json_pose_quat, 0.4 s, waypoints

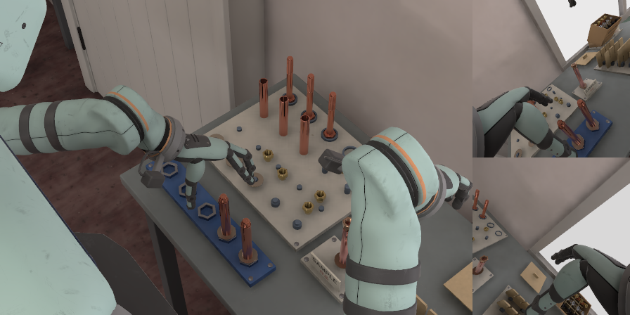R 449 -130 269, 0 0 -100, 100 0 0, 81, tips 13 -10 103, 18 89 104, 3 90 105. L 345 146 126, 3 -24 -97, -98 18 -7, 81, tips 12 10 103, 20 -85 106, 5 -90 105. Base. Camera 2 -404 998, 35 52 -78, 80 -61 -4
{"right": {"position": [0.449, -0.130, 0.269], "rotation": [0.000, -0.707, -0.707, 0.002], "gripper": 0.081, "thumb": [0.013, -0.010, 0.103], "index": [0.018, 0.089, 0.104], "middle": [0.003, 0.090, 0.105]}, "left": {"position": [0.345, 0.146, 0.126], "rotation": [0.068, 0.633, -0.764, 0.103], "gripper": 0.081, "thumb": [0.012, 0.010, 0.103], "index": [0.020, -0.085, 0.106], "middle": [0.005, -0.090, 0.105]}, "base": [0.000, 0.000, 0.000]}

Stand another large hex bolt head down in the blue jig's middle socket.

{"right": {"rotation": [0.000, -0.707, -0.707, 0.001]}, "left": {"position": [0.394, 0.156, 0.150], "rotation": [0.057, 0.616, -0.780, 0.095], "gripper": 0.054, "thumb": [0.013, -0.010, 0.104], "index": [0.020, -0.073, 0.105], "middle": [0.005, -0.072, 0.105]}}
